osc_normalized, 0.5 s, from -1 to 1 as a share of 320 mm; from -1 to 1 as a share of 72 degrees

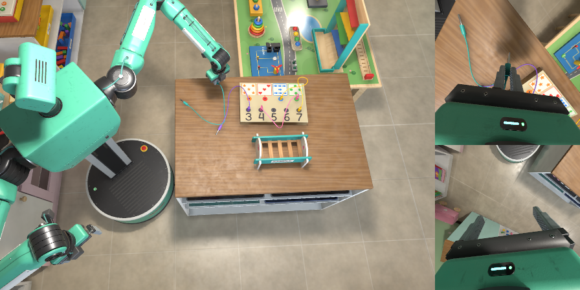R 458 -203 486, 0 0 -100, 0 100 0, 110. L 168 661 159, -10 1 -99, 13 99 -1, 12. Base. Camera 770 73 1491, -24 25 -94, 69 72 1

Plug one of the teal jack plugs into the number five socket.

[0.000, 0.001, 0.000, 0.000, 0.000, 0.000, -1.00, 0.327, 0.289, 0.111, -0.045, -0.490, 0.057, 0.99, 0.000, 0.000, 0.000]
